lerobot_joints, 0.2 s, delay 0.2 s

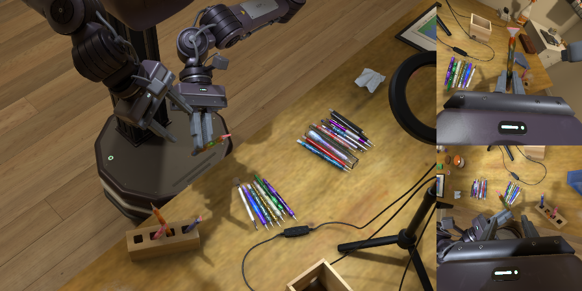R joints -4 136 5 104 -29 51 -44, 519 -311 1055, 32 42 -85, 27 -90 -34, 52. L joints 66 -3 -68 90 -39 -59 -61, 530 -260 956, 70 -54 -48, -35 -83 42, 12. Torso joints 595. Camera 1021 -686 1776, -45 43 -79, 70 72 -1
{"right_j1.pos": -4.0, "right_j2.pos": 135.7, "right_j3.pos": 4.7, "right_j4.pos": 103.6, "right_j5.pos": -29.1, "right_j6.pos": 50.5, "right_j7.pos": -44.2, "right_grip.pos": 48, "left_j1.pos": 66.1, "left_j2.pos": -3.1, "left_j3.pos": -68.2, "left_j4.pos": 90.2, "left_j5.pos": -38.7, "left_j6.pos": -59.3, "left_j7.pos": -61.1, "left_grip.pos": 11, "t1.pos": 595.0}

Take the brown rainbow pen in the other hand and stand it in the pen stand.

{"right_j1.pos": -5.0, "right_j2.pos": 136.0, "right_j3.pos": 5.7, "right_j4.pos": 101.2, "right_j5.pos": -26.8, "right_j6.pos": 52.5, "right_j7.pos": -61.1, "right_grip.pos": 48, "left_j1.pos": 71.4, "left_j2.pos": -2.9, "left_j3.pos": -75.2, "left_j4.pos": 91.7, "left_j5.pos": -32.3, "left_j6.pos": -57.7, "left_j7.pos": -65.2, "left_grip.pos": 0, "t1.pos": 594.6}
